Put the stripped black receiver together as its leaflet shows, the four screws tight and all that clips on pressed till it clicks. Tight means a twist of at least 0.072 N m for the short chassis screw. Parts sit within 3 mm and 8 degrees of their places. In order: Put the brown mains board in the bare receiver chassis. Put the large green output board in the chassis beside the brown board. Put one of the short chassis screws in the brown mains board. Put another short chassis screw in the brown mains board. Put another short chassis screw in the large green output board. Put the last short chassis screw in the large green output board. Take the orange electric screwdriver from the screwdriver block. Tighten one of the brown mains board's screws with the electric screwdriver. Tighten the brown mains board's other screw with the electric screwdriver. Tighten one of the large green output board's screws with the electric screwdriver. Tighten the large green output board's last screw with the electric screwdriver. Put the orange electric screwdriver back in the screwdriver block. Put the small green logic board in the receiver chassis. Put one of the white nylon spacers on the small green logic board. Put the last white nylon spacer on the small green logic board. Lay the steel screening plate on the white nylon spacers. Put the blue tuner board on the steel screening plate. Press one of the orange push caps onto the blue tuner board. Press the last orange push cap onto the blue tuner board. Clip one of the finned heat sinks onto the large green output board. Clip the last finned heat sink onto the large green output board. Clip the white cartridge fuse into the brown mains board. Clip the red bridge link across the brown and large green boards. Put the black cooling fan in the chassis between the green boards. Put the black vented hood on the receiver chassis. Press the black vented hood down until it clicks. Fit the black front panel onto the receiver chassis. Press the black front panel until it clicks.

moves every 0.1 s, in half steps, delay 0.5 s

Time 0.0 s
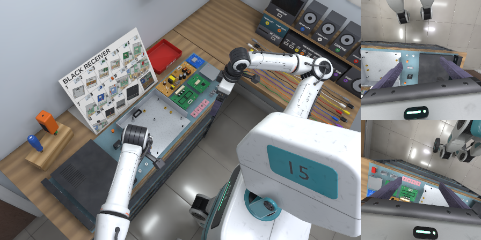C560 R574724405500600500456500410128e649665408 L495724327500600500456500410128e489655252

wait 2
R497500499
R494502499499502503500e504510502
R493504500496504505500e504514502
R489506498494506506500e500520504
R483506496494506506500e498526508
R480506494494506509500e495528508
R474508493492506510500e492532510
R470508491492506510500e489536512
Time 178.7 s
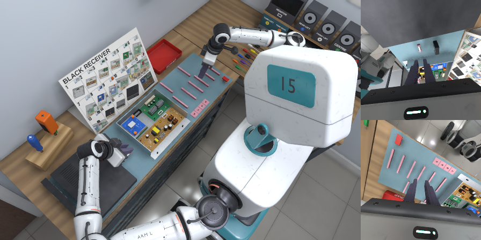C560 R561742455491600503469500405026e642679453 L485754358537583542425500566017e477685258

L502518499
L502540499
L500556500
L500560500
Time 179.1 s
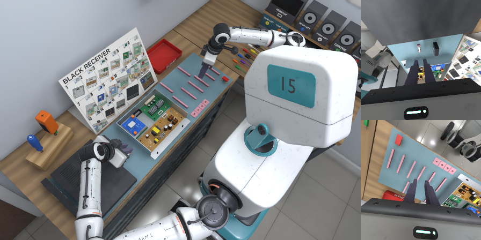C560 R561742455491600503469500405026e642679453 L484754358535583544421500562017e477685256

L500548500
L499532498
L500516500
hold
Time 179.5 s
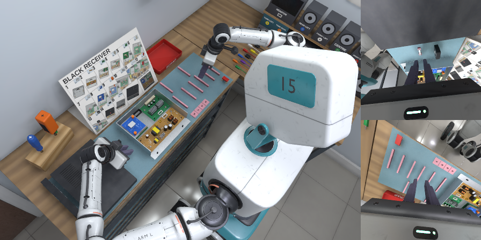C560 R561742455491600503469500405026e642679453 L484759358535583544421500562017e477687257

hold
L500498500500500500497
L500498500500500500497
hold
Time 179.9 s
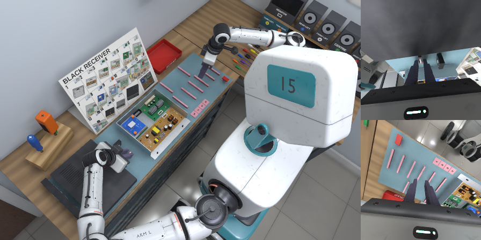C560 R561742455491600503469500405026e642679453 L484769358535583544421500562017e477690259

L500500500500500500497
hold
L500500500500500500497
hold
L500500500500500500497
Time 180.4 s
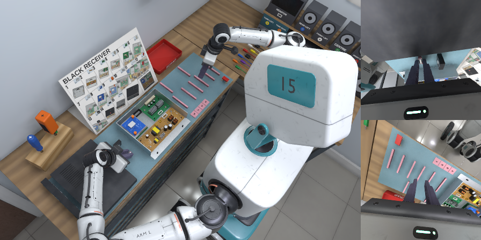C560 R561742455491600503469500405026e642679453 L484769358535583544421500562014e477691259

hold
hold
L500500500500500500506
hold
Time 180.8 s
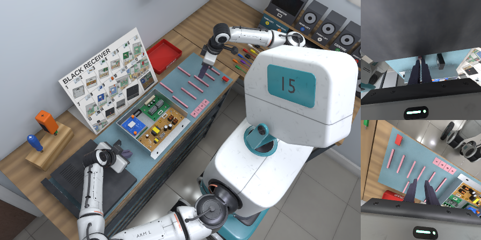C560 R561742455491600503469500405026e642679453 L484769358535583544421500562006e477691259

hold
hold
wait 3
L500482500e499484498
L500458500e501480494
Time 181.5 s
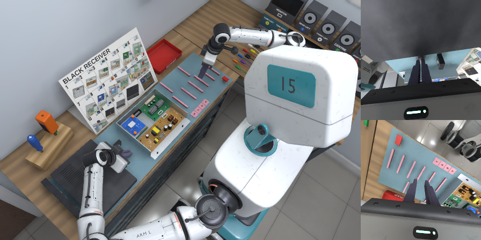C560 R561742455491600503469500405026e642679453 L484769358535583544421500562005e477691259

R500500500 L500430500e502476489
L505416504
L524424530
L545442559
L559466578
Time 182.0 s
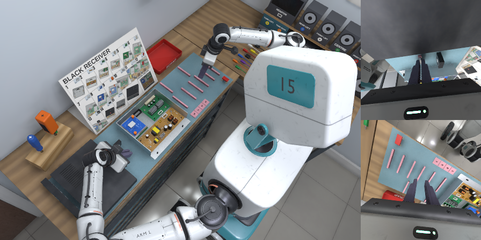C560 R561742455491600503469500405026e642679453 L484766358535583544421500562005e477689259

L564486585e481488578
L565496587e486484585
L565502587
L567510586
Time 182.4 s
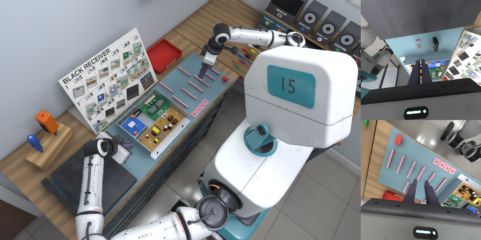C560 R561742454491600503469500405026e642679453 L488750363534583544421500562005e477684258

L563520581
L546544561
L527564535e505520544
L510560515e502520522
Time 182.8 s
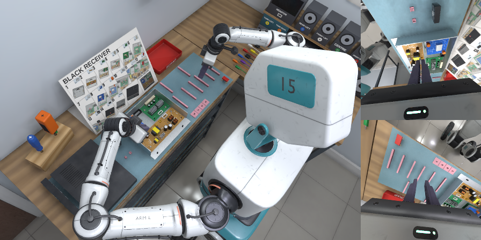C560 R561742455491600503469500405026e642679453 L502747382535583543422500562005e473681275

L501542502
L499522498
hold
hold
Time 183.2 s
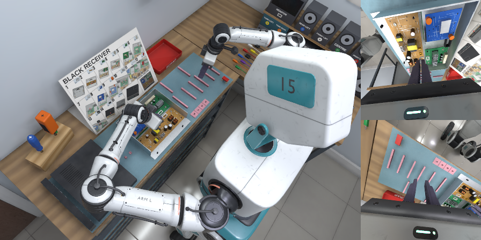C560 R561742455491600503469500405026e642679453 L514754397535583543422501562005e473683295

hold
L497502499493498504500
L497504499488500510500
L500506500486500511500
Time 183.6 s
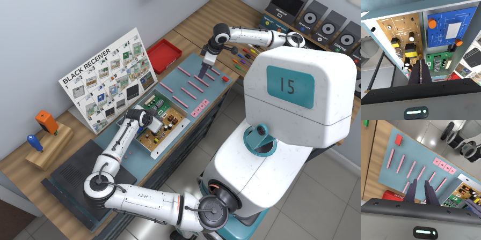C560 R561742455491600503469500405026e642679452 L515761398535583544421500562005e473686298

L499508498486500511500
L496508498
L497506499
L502506499500500500500
L501504502
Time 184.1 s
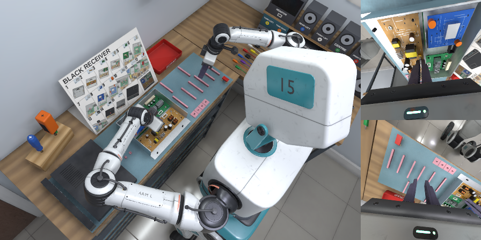C560 R561742455491600503469500405026e642679453 L514762398532586540421500562005e474684301

L502502503
L505502504
L505502504507500496500
L502502503512500490500
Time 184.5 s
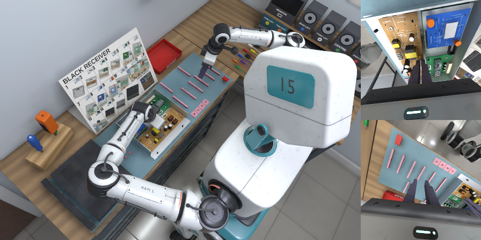C560 R561742455491600503469500405026e642679453 L514763398527590535421500562005e475683305

L500504500514500489500
L500506500512500490500
L499508498
L499510498502500499500
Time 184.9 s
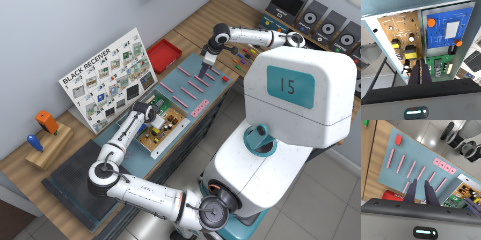C560 R561742455491600503469500405026e642679453 L514764398527590535421500562005e475683306

hold
L499510498
hold
hold
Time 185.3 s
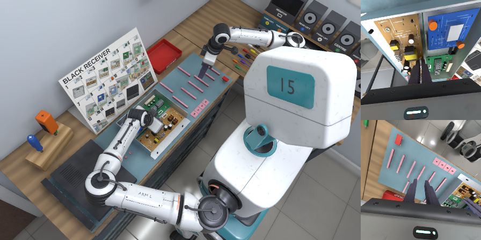C560 R561742455491600503469500405026e642679452 L515764398534583543421500562005e474688299

L499502498
L500498500
hold
hold
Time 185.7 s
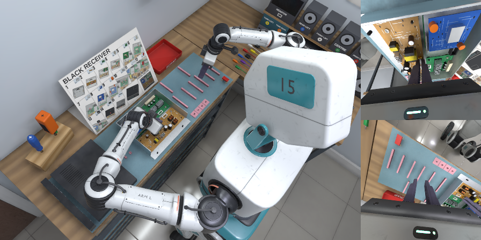C560 R561742455491600503469500405026e642679453 L515765398534583545421500562005e473689298

L500498500500500500510
L500498500500500500508
hold
hold
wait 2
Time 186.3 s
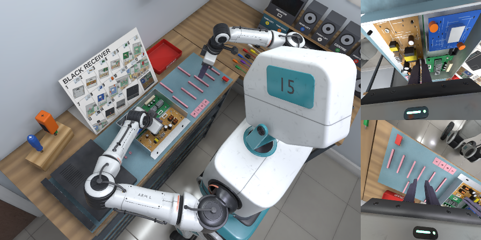C560 R561742455491600503469500405026e642679453 L515765398534583544421500562005e473689298

L499500498
hold
hold
hold
R520504509499506498506 L500480500
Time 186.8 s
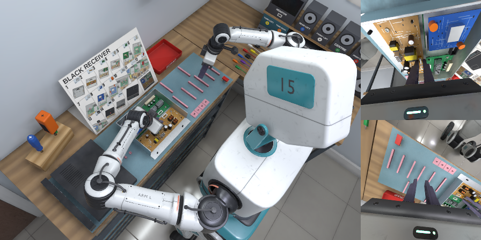C560 R561742455491600503469500405026e642679452 L515765398534583544421500562013e473689298

R542508518500512496500 L499456498e497470492
R569512530500518496500 L494432490498494501500
R589516538497522495500 L482420479495486503500
R601520543497526495500 L460432452489474505500
R601522543498526494500 L441452426485460507500
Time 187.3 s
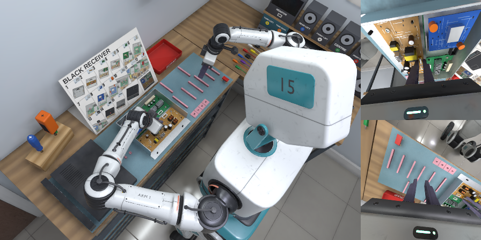C560 R561742455491600503469500405026e642679453 L515764398534583544421500562013e473689298

R594530540497524492500 L430472412482452509500e504452421
R581536534496522493500 L427482409478450507500e509458428
R554538522498514497500 L426486407477450505500e511472431
R526532512501508497500 L427486404478450502500e513482435
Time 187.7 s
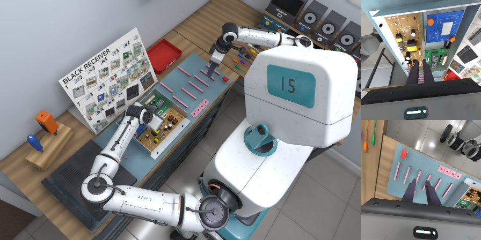C560 R575745461495600502457500410032e653681450 L512751396531584545418500557013e473680294

R509516504 L428486401477450501500e514486441
R503506501 L429486403476448499500e514490448
L430488402477448498500e515498453
L432490401478450495500e515500457
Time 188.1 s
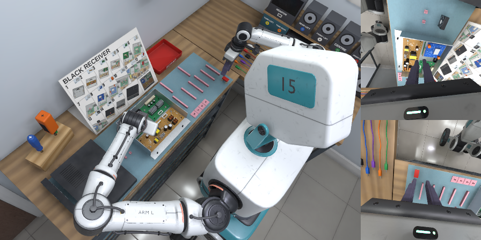C560 R596751469499600500441499419032e667684444 L498743378511591541404500526013e474670278

L435498406479452492500
L443506418481456493500
L462518444485470495500
L481524470492486498500
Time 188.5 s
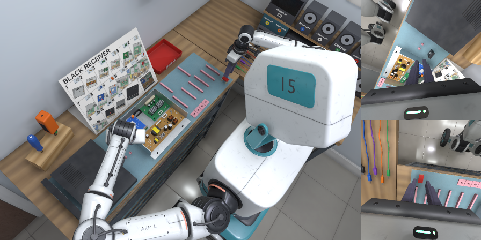C560 R599756471500600500438500421032e669684442 L482739357497596527401501488013e477667264

L492516488496494500500
L498506497
hold
hold
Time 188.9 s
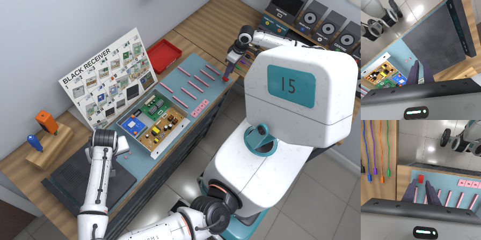C560 R599756471500600500438500421032e669684442 L469738337495599512412501453013e480669254

R500514500
R500532500
R500544500
R500546500
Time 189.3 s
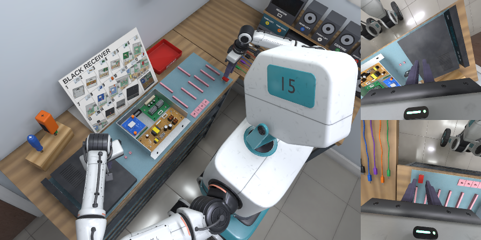C560 R599756471500600500438500421032e669684442 L466742333495600507415500447013e480670253

R500538500
R500526500
R500512500
hold
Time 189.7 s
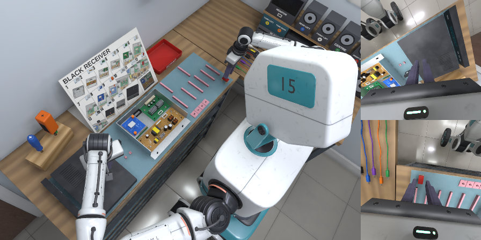C560 R599759471500600500438500421032e668685443 L466742333495600507415500447013e480670253

hold
R500500500500500500468
hold
hold
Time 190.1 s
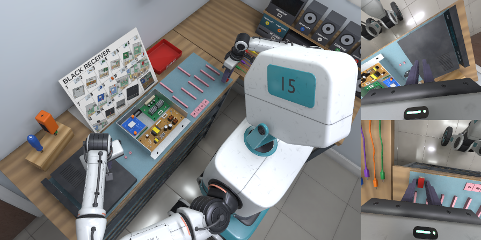C560 R599767471500600500438500421032e667686443 L466742333495600507415500447013e480670253

hold
hold
hold
hold
hold
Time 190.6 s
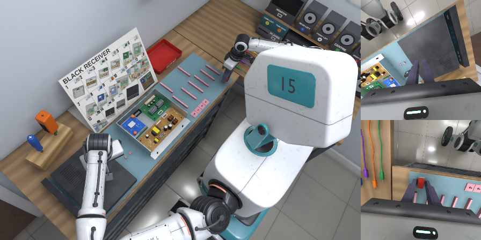C560 R599768471500600500438500421030e667686443 L466742333495600507415500447013e480670253

R500476500
R500448500
R498420497
R486404490
R454422465
R422452441e446482527
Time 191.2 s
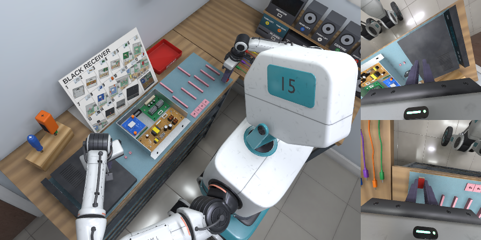C560 R599767471501600500438500421020e667686443 L466742333495600507415500447013e480670253

R405478430e429480534
R403494427e419484533
R403500427e414490529
R402500425e411488524
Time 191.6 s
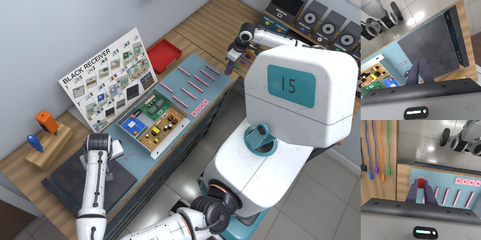C560 R597749469500600501438500421020e668684443 L466742333495600507415500447013e480670253

R402500425e402488517
R401500426e395486510
R401500426
R402500428
